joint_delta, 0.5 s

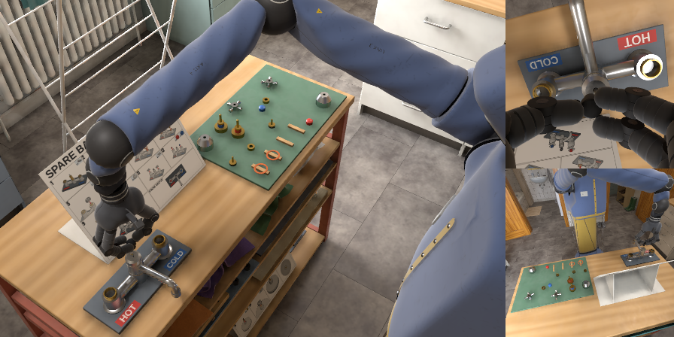R joints 112 -3 -112 81 -71 25 106, 768 219 160, -1 -1 -100, 37 93 -1, 8, tips 0 -17 158, 15 14 161, -15 14 160. Torso joints 688. Base. Camera 175 694 1192, 33 -58 -74, -88 -48 -1

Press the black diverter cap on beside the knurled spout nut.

R490495499496506488504492t500505498i500496498m500495498 B500500500
